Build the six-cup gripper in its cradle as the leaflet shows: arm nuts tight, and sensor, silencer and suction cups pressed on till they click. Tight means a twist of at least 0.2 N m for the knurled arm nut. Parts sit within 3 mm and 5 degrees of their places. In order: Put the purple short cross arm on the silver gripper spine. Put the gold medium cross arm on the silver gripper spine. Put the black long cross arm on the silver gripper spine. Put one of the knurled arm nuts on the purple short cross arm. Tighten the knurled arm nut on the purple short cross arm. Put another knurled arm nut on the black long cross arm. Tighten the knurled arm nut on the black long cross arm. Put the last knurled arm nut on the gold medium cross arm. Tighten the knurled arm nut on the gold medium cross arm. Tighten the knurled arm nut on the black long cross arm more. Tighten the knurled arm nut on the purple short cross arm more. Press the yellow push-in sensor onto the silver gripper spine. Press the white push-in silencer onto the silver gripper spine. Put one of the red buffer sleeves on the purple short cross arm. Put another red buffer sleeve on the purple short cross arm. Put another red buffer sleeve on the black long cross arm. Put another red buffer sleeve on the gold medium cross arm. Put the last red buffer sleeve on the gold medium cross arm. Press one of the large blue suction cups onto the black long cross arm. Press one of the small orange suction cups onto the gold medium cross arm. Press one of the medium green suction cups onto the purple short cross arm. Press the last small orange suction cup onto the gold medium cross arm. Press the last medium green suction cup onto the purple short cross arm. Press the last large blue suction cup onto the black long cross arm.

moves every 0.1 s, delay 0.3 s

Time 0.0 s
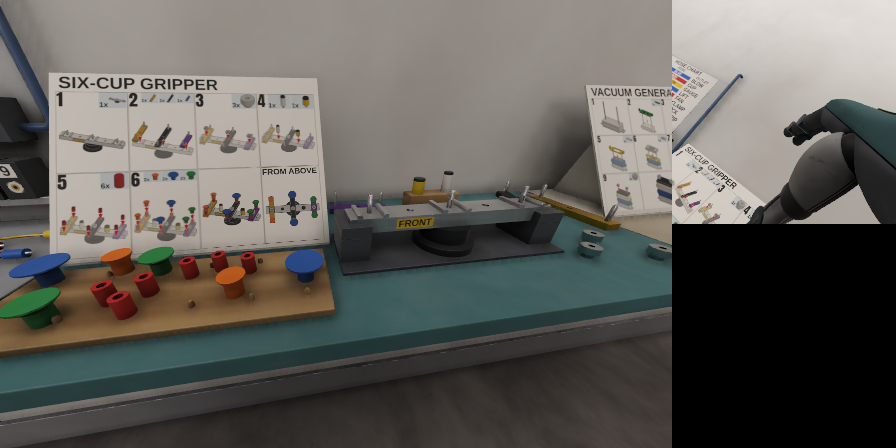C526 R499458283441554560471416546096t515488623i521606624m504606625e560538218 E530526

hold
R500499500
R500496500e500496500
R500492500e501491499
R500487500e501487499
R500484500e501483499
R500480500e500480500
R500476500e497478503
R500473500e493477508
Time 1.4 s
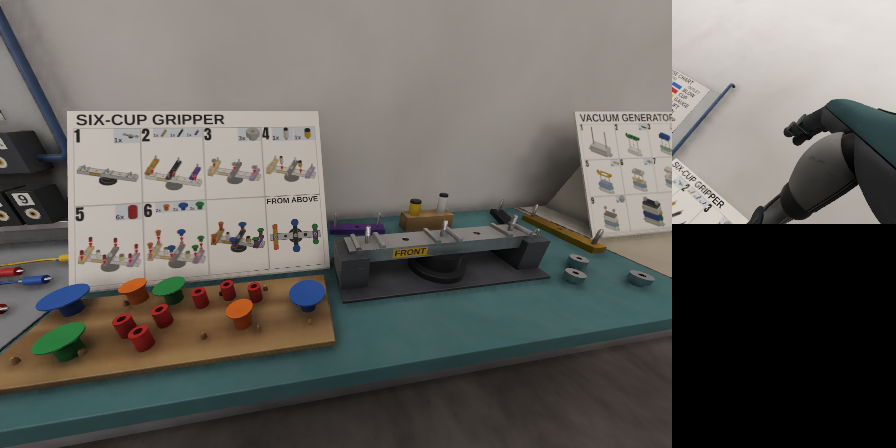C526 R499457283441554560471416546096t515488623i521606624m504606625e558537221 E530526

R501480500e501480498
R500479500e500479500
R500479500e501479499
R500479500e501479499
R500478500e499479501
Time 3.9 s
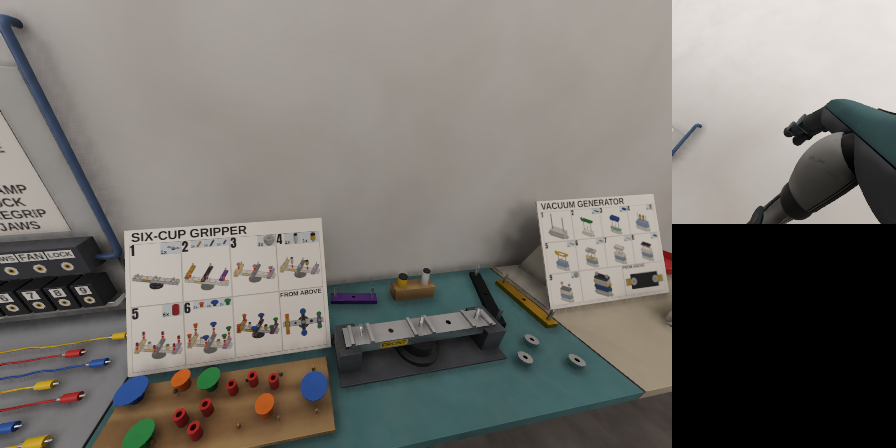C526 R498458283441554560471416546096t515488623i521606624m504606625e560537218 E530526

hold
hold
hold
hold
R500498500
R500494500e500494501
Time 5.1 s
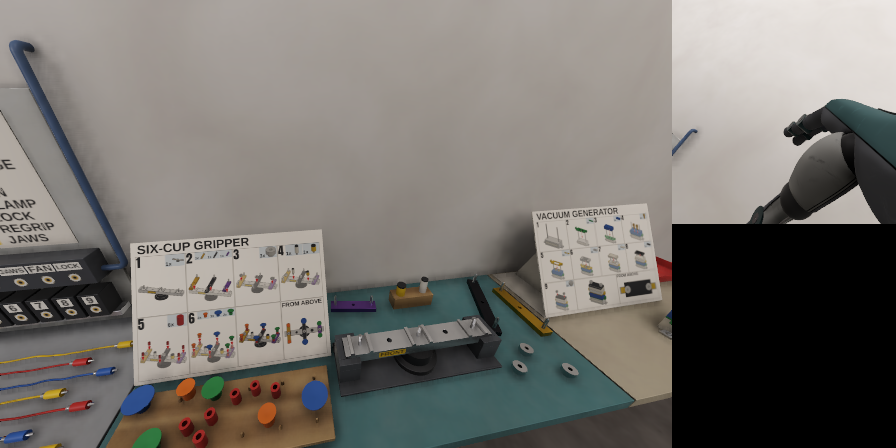C526 R499458283441554560471416546096t515488623i521606624m504606625e560537218 E530526

R500477500e497479504
R500478500e499479502
R501478500e499479501
R500479500e500479501
R500481500e501480498
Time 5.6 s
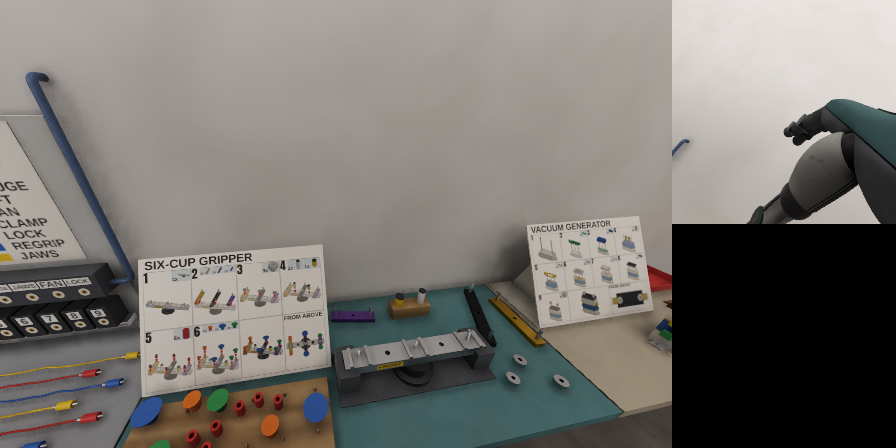C526 R499457283441554560471416546096t515488623i521606624m504606625e558537221 E530526

R500481500e502480498
R500479500e500479500
R500479500e501479499
R500479500e500479499
R500478500e499479502
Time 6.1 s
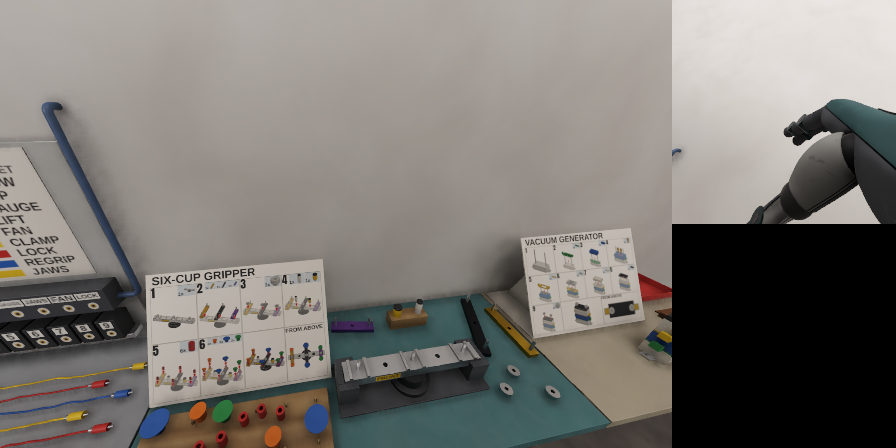C526 R499457283441554560471416546096t515488623i521606624m504606625e558537221 E530526

R500479500e499479501
R500480500e501480499
R501480499e502480498
R500479500e500479500
R500478500e499479501
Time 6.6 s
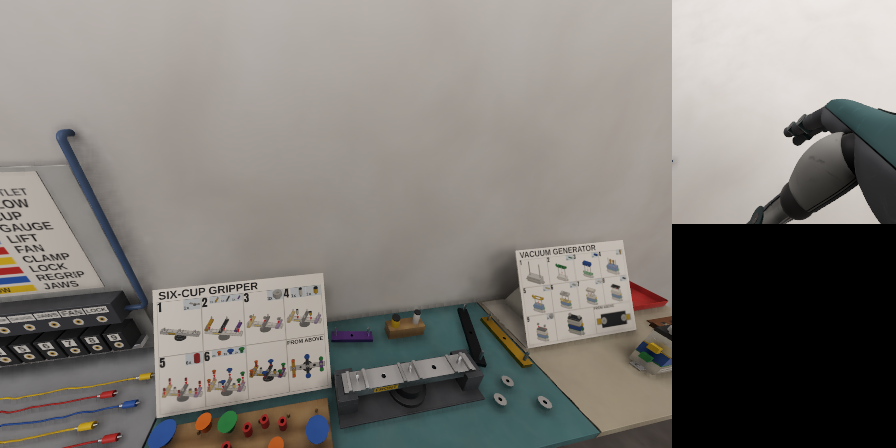C526 R499457283441554560471417547096t515488623i521606624m504606625e558537221 E530526

R500480500e501479499
R500480500e501480499
R500479500e500480500
R500480500e500479499
R500479500e500480500
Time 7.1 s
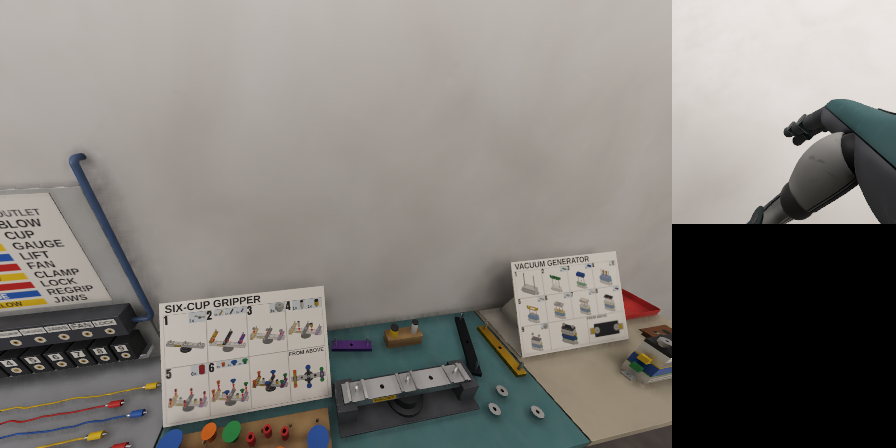C526 R499457283441554560471417547096t515488623i521606624m504606625e558537220 E530526

R501478500e499479501
R500479500e501479499
R500479500e501479499
R500479500e501479499
R500480500e502480498
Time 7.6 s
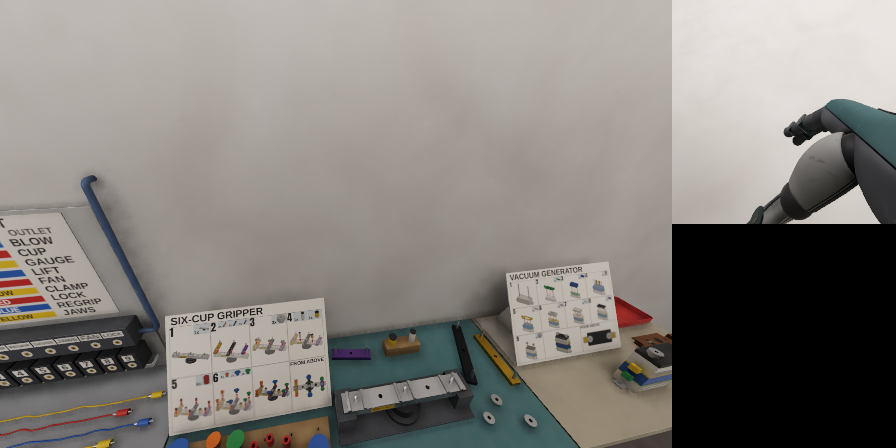C526 R499457283441554560471416546096t515488623i521606624m504606625e558537221 E530526

R500483500e505481494
R500487500e507483492
R501490499e504489495
Re501495499
hold
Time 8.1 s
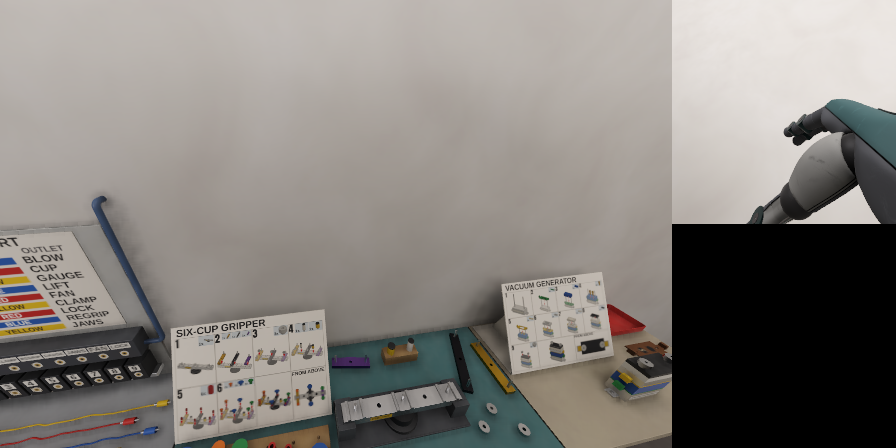C526 R499458283441554560471416546096t515488623i521606624m504606625e560537218 E530526

hold
hold
R500499500
R500497500e499497501
R500493500e500494500
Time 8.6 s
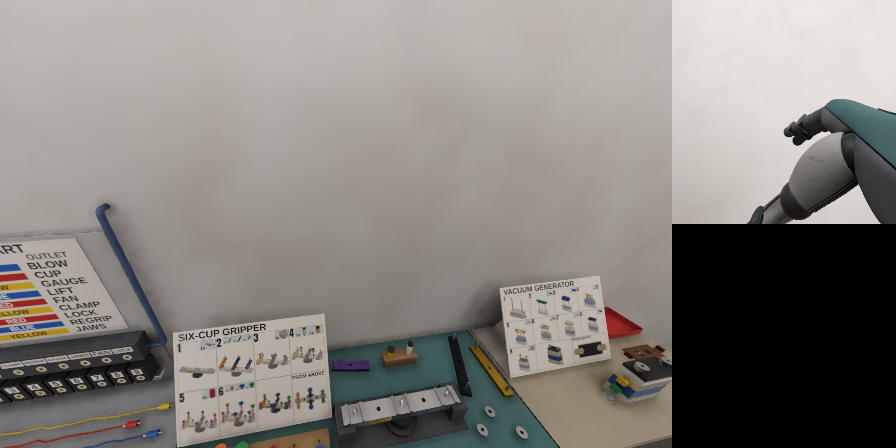C526 R499459283441554560471416546096t515488623i521606624m504606625e560538218 E530526

R500489500e500489500
R500486500e500485500
R500482500e500482500
R500478500e498479502
R500474500e494477506
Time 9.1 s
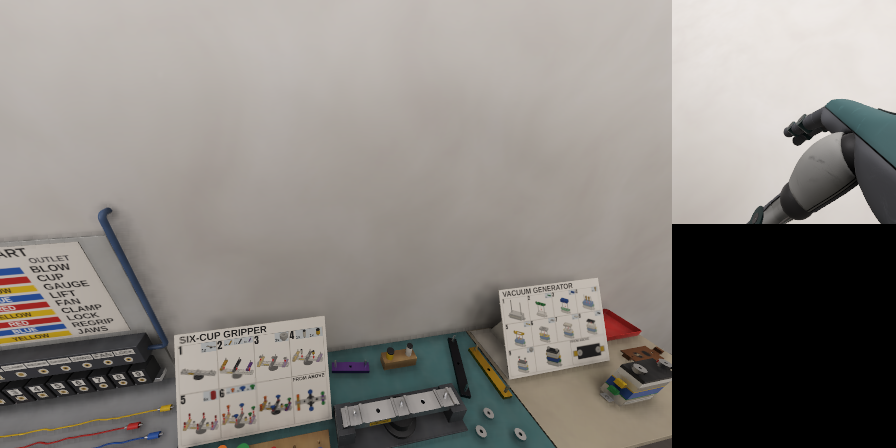C526 R499458283441554560471416546096t515488623i521606624m504606625e560538218 E530526

R500474500e494477507
R500478501e498479502
R500480500e501480499
R501479499e501479499
R500479500e500479500
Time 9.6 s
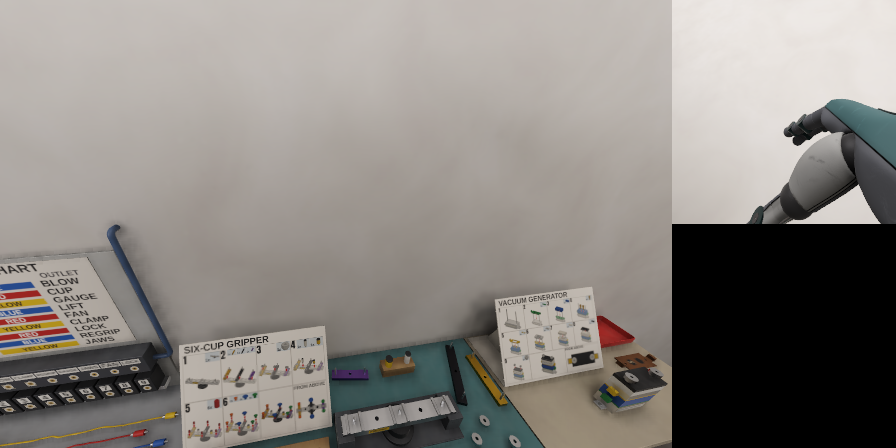C526 R499457283441554560471417547096t515488623i521606624m504606625e558538220 E530526

R500479500e499479501
R500479500e500480500
R500479500e500479500
R500479500e501479499
R500479500e500479500
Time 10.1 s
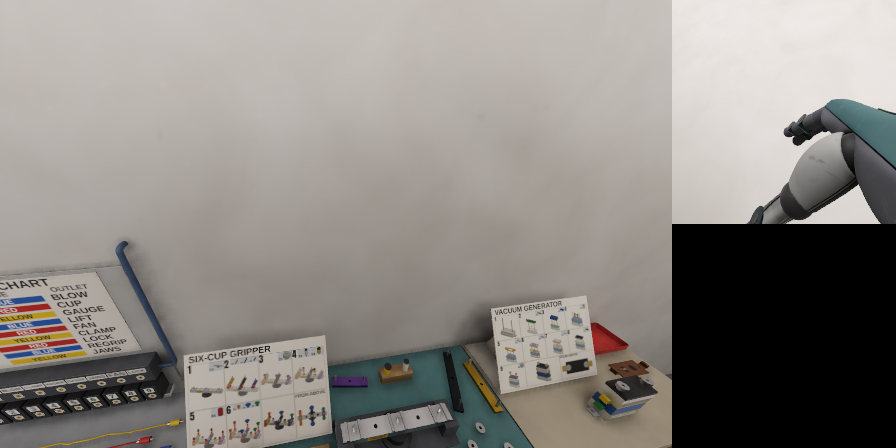C526 R499457283441554560471416546096t515488623i521606624m504606625e558538221 E530526

R500479500e500480500
R500479500e499479501
R500479500e500479500
R500479500e500479500
R501480500e501480499
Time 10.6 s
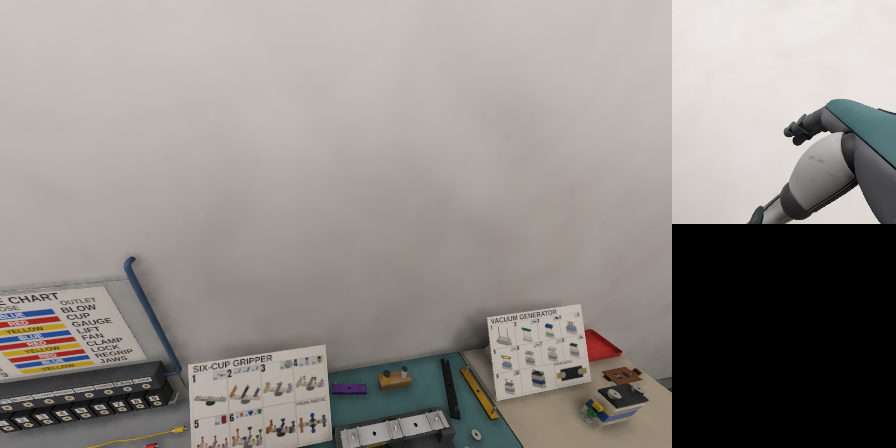C526 R499457283441554560471416546096t515488623i521606624m504606625e558538221 E530526

R500480500e500480500
R500480500e501480499
R500479500e500479500
R501479500e500479500
R500479500e499479501
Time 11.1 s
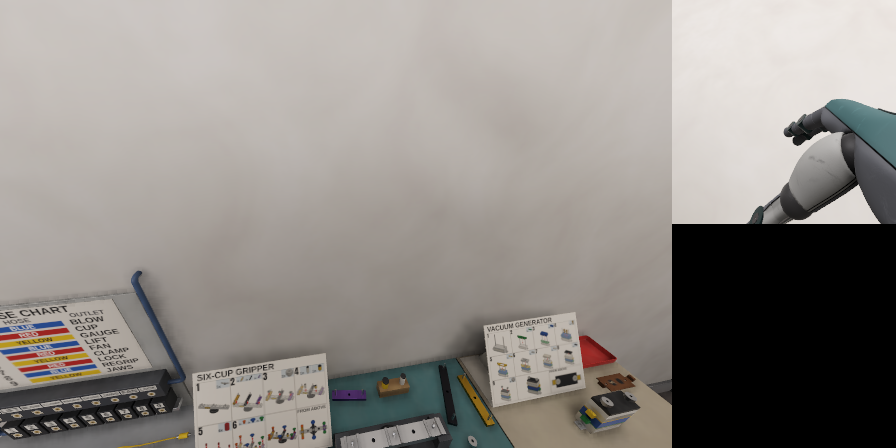C526 R498457283441554560471416546096t515488623i521606624m504606625e558538221 E530526

R500480500e501480499
R500480500e501480499
R500480500e501480499
R500479500e500480500
R500481500e502480497
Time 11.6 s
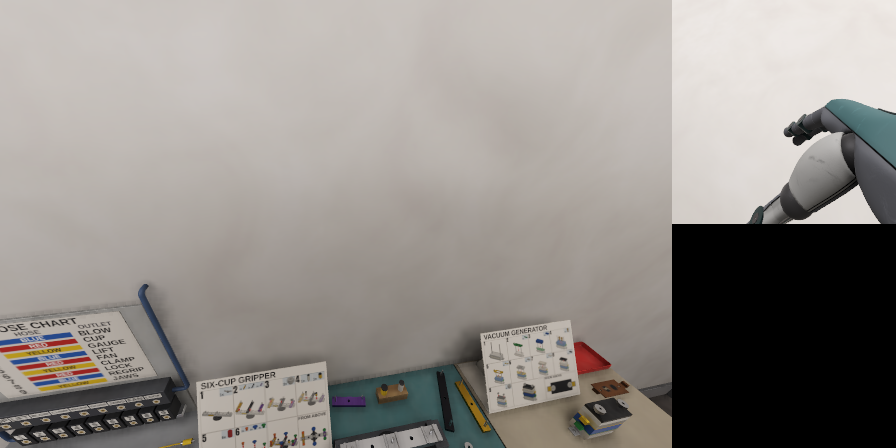C526 R499457283441554560471416546096t515488623i521606624m504606625e558538220 E530526

R500484500e506481493
R501488499e507485492
R501492499e504491496
hold
hold
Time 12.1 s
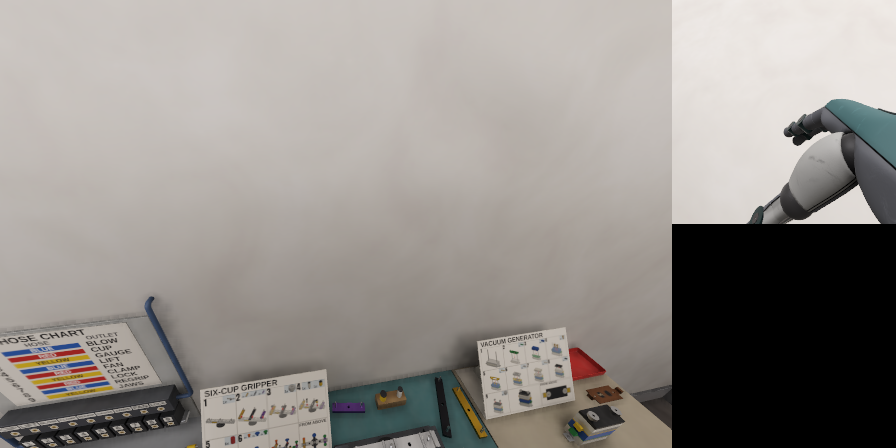C526 R499458283441554560471416546096t515488623i521606624m504606625e560538218 E530526

hold
hold
hold
R501507512499504498500
R502516527498507496500
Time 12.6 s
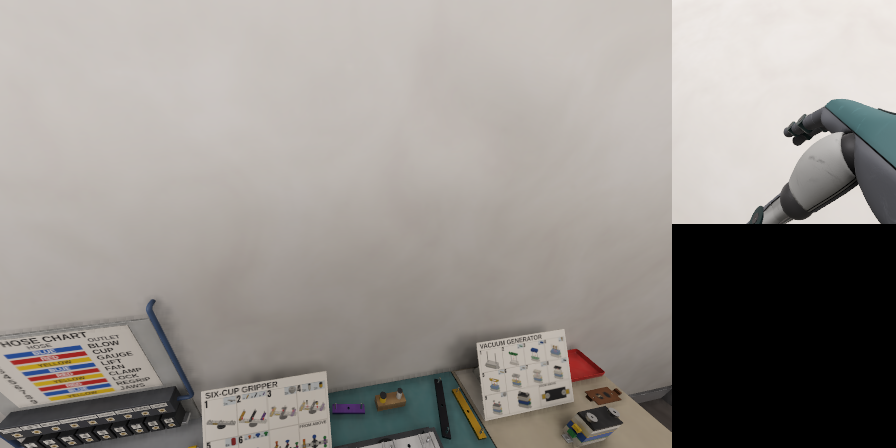C526 R499459283441554560471416546096t515488623i521606624m504606625e560538218 E530526

R504522538496510495500
R508526543495512494500
R512528544496512493500
R516529543496512493500
R519530541495512494500
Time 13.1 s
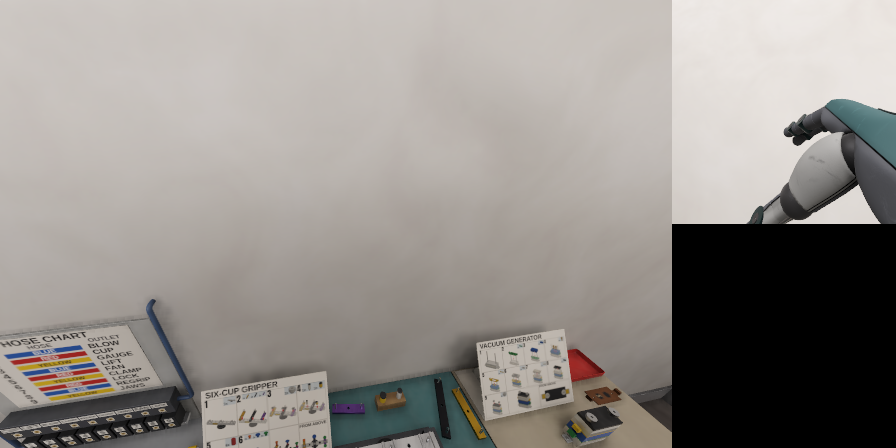C526 R501468297453561564472421555096t515488623i521606624m504606625e558538217 E530526

R522531540495512494500
R524532539494511494500
R527532537494511495500
R530532535495511495500
R532533532495511495500
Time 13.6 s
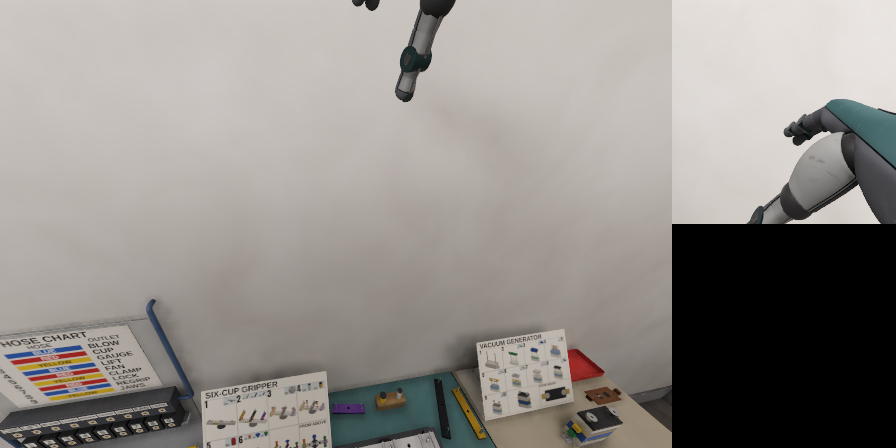C526 R511485319474571565476430567096t515488623i521606624m504606625e555538217 E530526

R533533529494510495500
R535534527494510495500
R536535526494510496500
R537535523494510496500
R539535520493509496500
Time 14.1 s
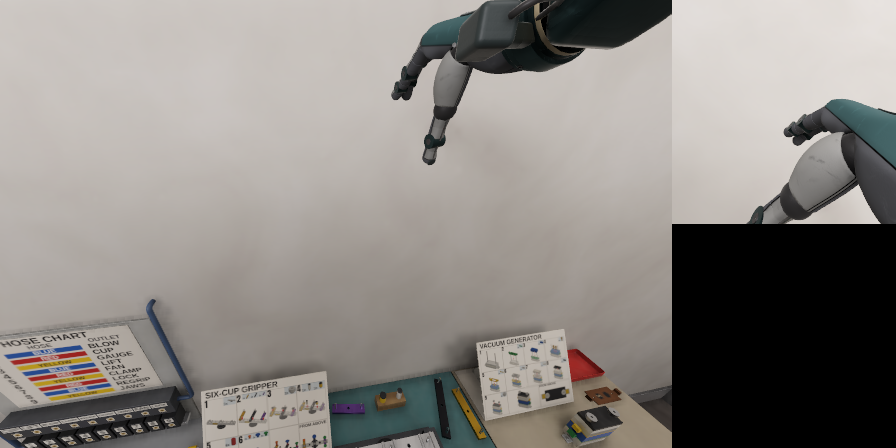C526 R527503335492579560484439578096t515488623i521606624m504606625e552538217 E530526

R540535518493509496500
R540536516493509497500
R540537514493509497500
R541538511494508497500
R541537508494508497500
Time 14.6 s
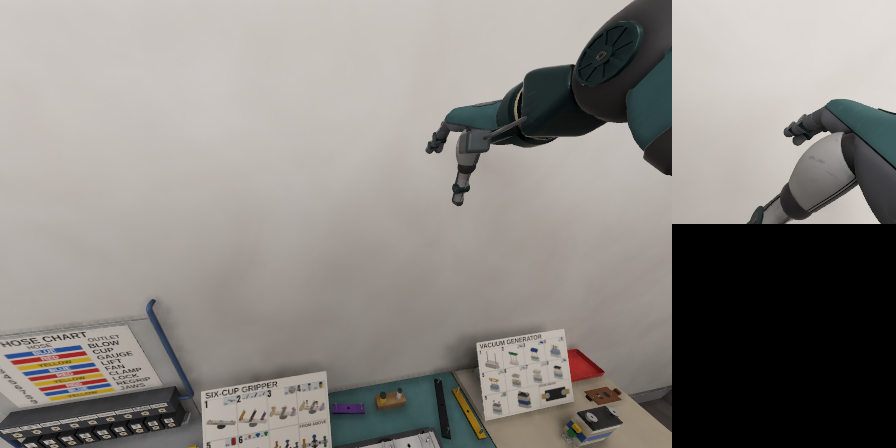C526 R547522345505586550494450586096t515488623i521606624m504606625e549538218 E530526

R541538505493508498500
R541538504493508498500
R541539502493508498500
R541540500493507498500
R540540497493507498500
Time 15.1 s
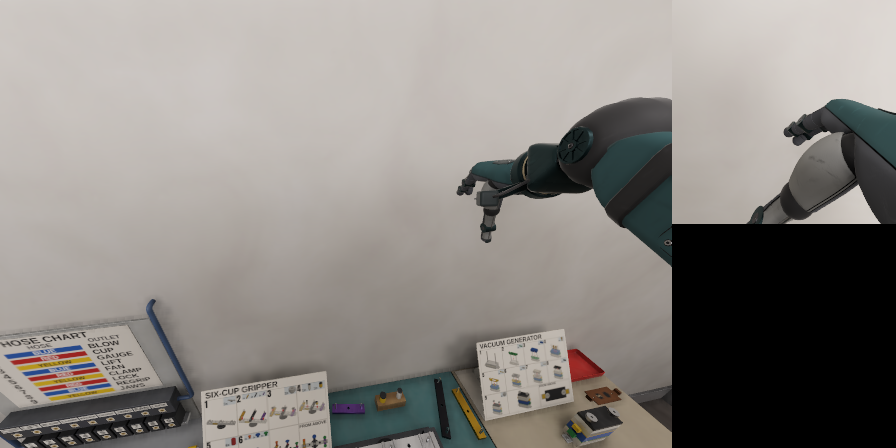C526 R568543349515591538506461592096t515488623i521606624m504606625e547537221 E530526

R539540494493507499500
R538540492493507499500
R537540491493507499500
R536541489493506500500
R535542487493506500500
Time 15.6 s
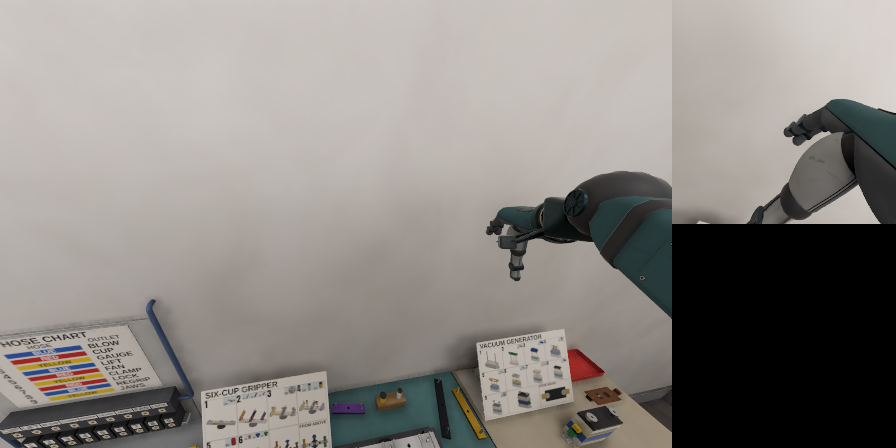C526 R588565347521595523517473595096t515488623i521606624m504606625e547537224 E530526

R534542485493506500500
R532542484493505500500
R530543482493505500500
R529544481493505500500
R527544480493505501500
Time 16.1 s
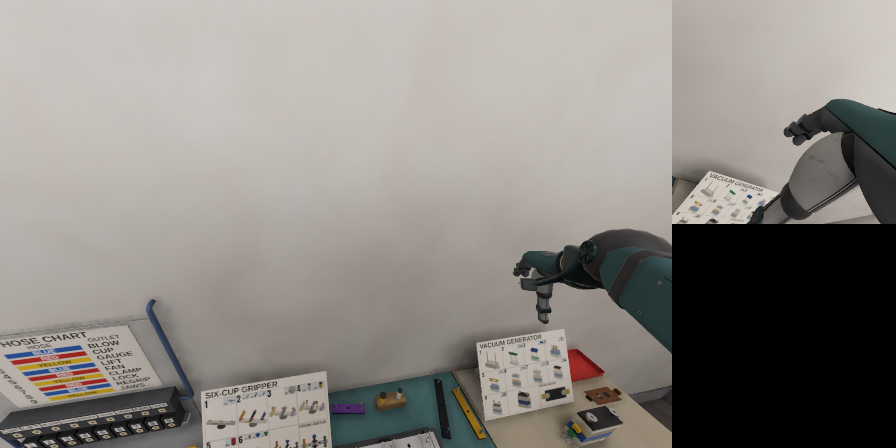C526 R606588340522597509528485595096t515488623i521606624m504606625e548537228 E530526

R525544479494505501500
R523544477494504501500
R521545476493503501500
R519546475493503501500
R518546475494503501500
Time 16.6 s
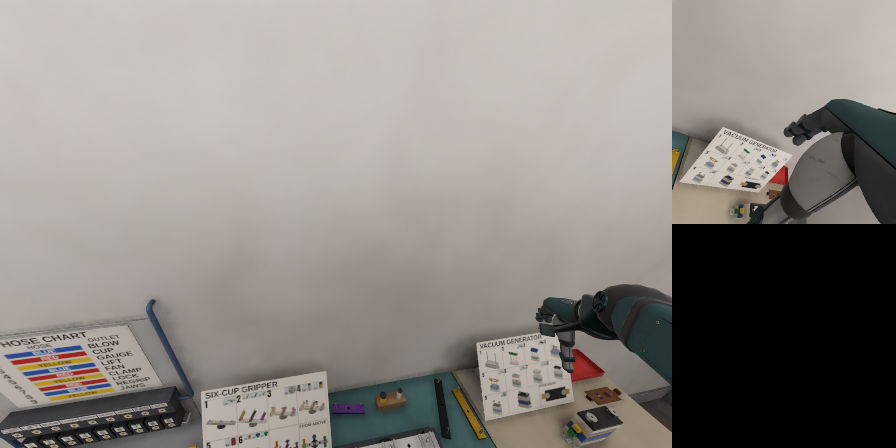C526 R619612328520598495536497593096t515488623i521606624m504606625e551537234 E530526

R515546475494503502500
R512547474494502502500
R510548474494502502500
R507548475494501502500
R505548475494500502500
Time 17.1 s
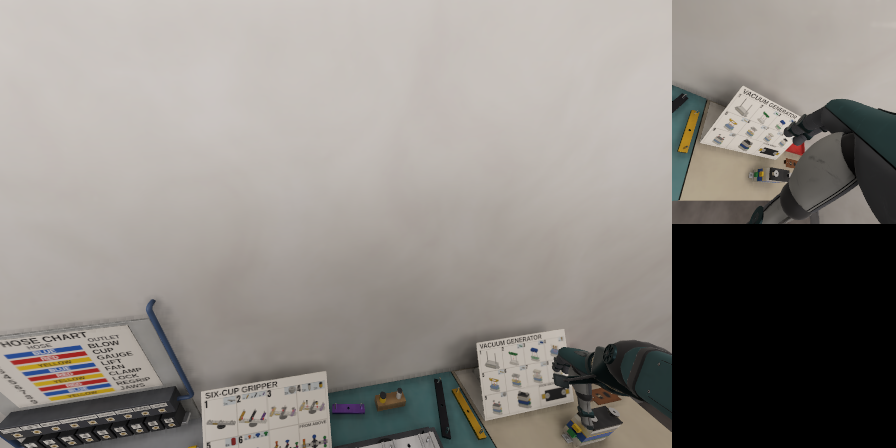C526 R626638315517597483541509591096t515488623i521606624m504606625e558538241 E530526

R503548475495500501500
R500549477495499501500
R497550478495498501500
R495550480496498501500
R494549482496497501500
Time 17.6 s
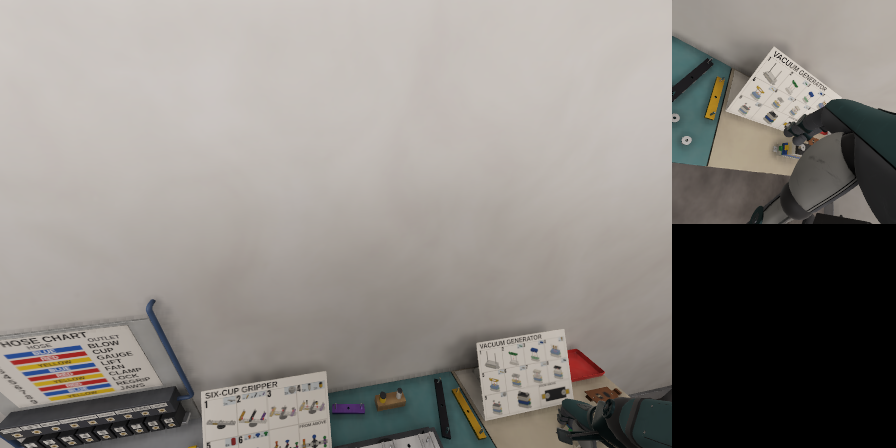C526 R628664302513595473541520589096t515488623i521606624m504606625e570541250 E530526

R494544486497497500500
R495536490498497500500
R497520495
hold
hold
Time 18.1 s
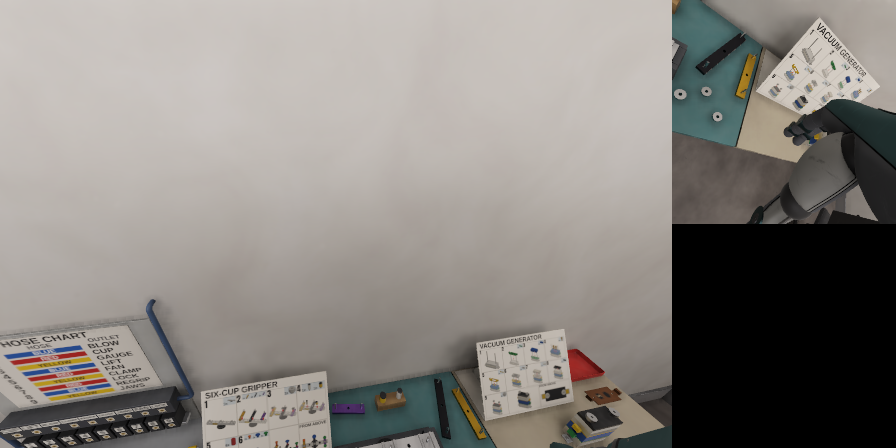C526 R625689293513593467536527589096t515488623i521606624m504606625e584550261 E530526

hold
hold
B500500506
B500500518
R500500500 B499500532
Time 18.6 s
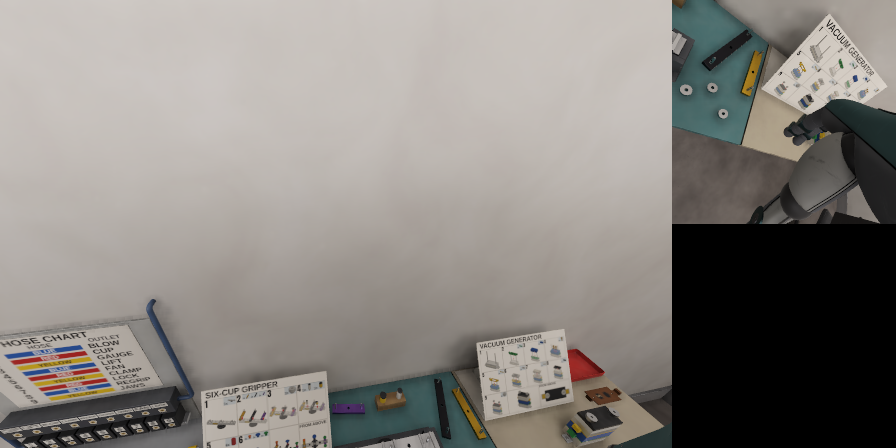C526 R625690293514593467536527590096t515488623i521606624m504606625e585551262 E530526

R499500500500499500500 B498500543
R499500500 B498500553
B498500562
R500500501 B498500569
B498500574
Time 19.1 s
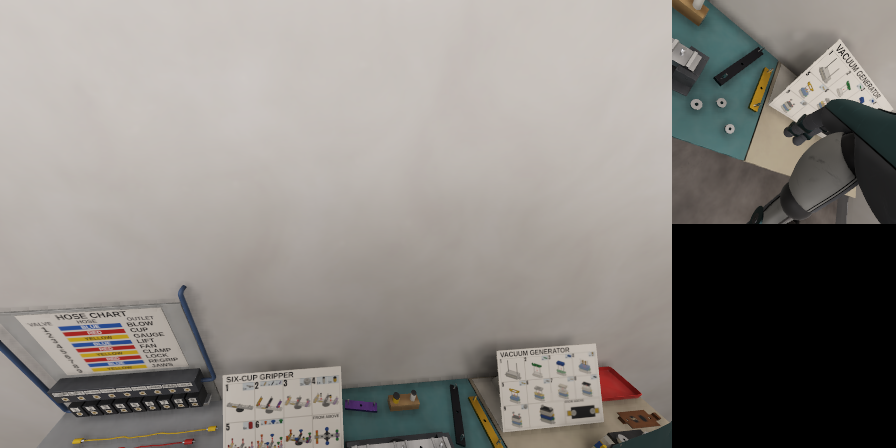C526 R624690293514593467535527590096t515488623i521606624m504606625e585551262 E530526

B498500576
B498500577
B498500575
B498500571
B498500564
